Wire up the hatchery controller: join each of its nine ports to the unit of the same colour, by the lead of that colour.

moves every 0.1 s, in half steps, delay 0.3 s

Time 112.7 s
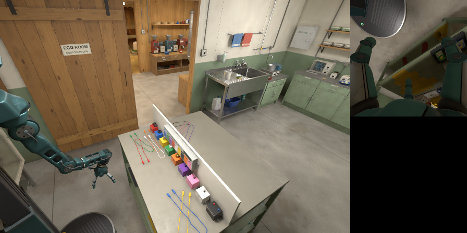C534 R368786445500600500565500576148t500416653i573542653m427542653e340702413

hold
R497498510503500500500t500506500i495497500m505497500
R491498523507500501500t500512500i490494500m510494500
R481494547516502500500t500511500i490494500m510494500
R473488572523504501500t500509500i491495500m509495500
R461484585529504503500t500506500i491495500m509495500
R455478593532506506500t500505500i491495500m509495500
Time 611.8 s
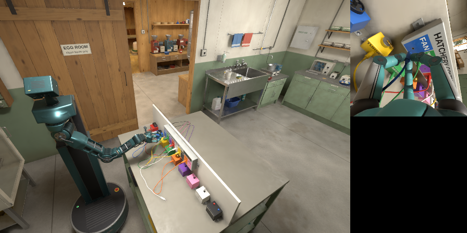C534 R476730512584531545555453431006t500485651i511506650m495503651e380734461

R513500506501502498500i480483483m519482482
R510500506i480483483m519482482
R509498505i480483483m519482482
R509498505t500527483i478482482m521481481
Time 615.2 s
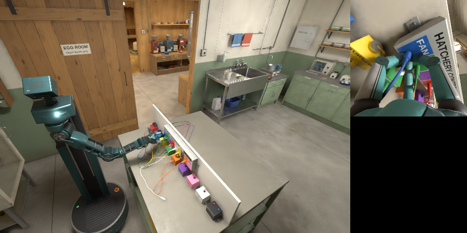C534 R484732515585522548552452429003t500488653i508505651m494504652e383731461

Rt500507499i498499501
R508496512t500509498i497498500
R505496510
R501496508t500510498i496497500
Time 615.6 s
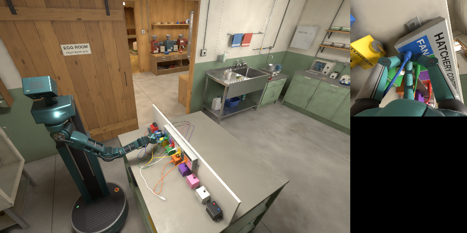C534 R484731515585522548552452430003t500489654i507504652m492505652e383731461

R496496505i495497500
R495494509t500509497i494497499
R495492512t500509496i493496498m502499499
Rt500522487i479488485m518489488
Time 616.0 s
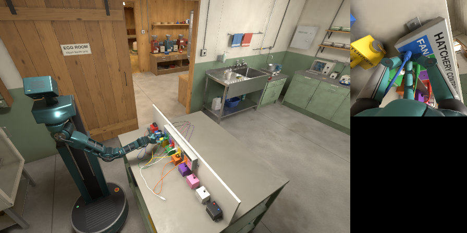C534 R483731515585521548552452429001t500492656i507504654m491505652e382732461

Rt500534476i466480468m531482473
R500494513t500538470i460477456m537479463
R501494514i461478458
R505494515m535480465
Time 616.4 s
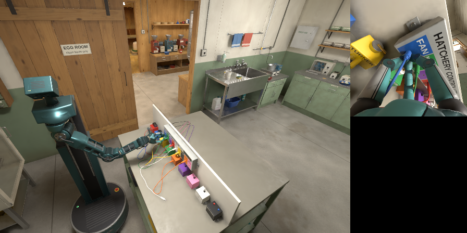C534 R483731515585522547551452429000t500495654i505503653m494504651e382732461

R509494518
R512492520
R513492522
hold
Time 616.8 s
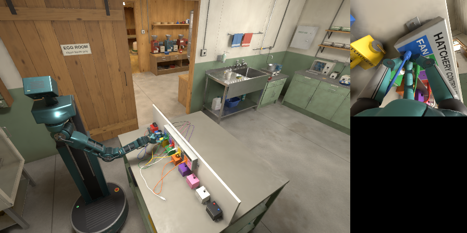C534 R484731515585522548552452429000t500495654i505503653m495503650e383731461

hold
hold
hold
hold
R505496512t500533474i464479463m531482470
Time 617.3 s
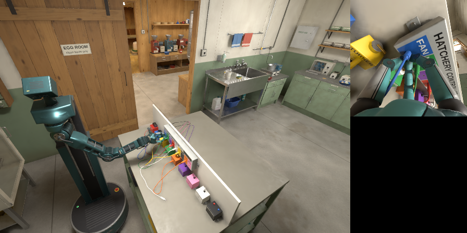C534 R484731515585522548552452429000t500495654i505503653m495503650e383731461

R497498503t500515488i481489483m516491487
R494498500t500491497i504502496m495503499
R492496501t500484499i513508499m487507502
R489496501i512507501m485508503
R489496501t500489501i512507503m486508504
R492500501t500495500m491505502
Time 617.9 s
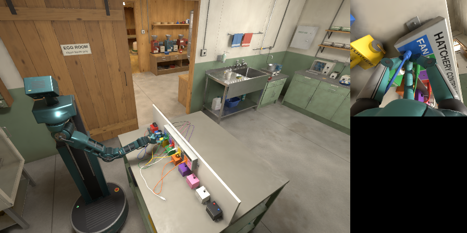C534 R484732515585521548552452429000t500491651i507504650m493504649e382732461

R493500502t500499500i502501501m494503502
R495500503t500501500m497502501
R493496502m499500500
R492496503m501499500
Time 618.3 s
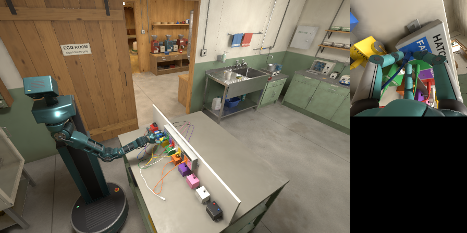C534 R481731515585521548552452430031t500477652i519511653m478513653e381733461

R493498505m502499499
Rm503498499
Rm503498499
Rm503498499
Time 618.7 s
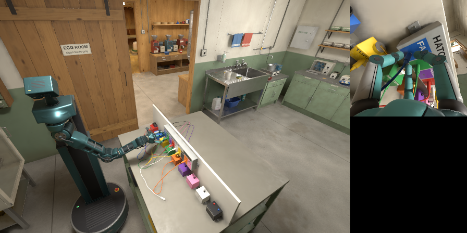C534 R480731515585521548552452430030t500478652i519511653m477513653e380733461

hold
Rt500501500i498499500m502499500
R497498497497500503500t500503499i495497498m503498499
R498498496495502506500t500507497i490494495m508495496
R498498496495502506500t500504500i496498500m503498500
Ri498499501
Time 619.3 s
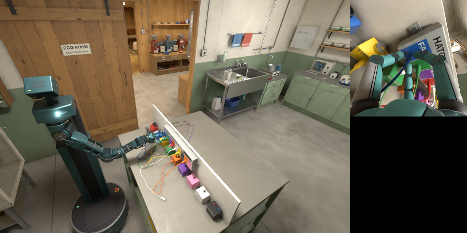C534 R480731516585521548552452430026t500479652i518511653m481511652e380733461

Rt500496501i504502502m500500502
Rm502499501
Rm503498500
Rm504498500
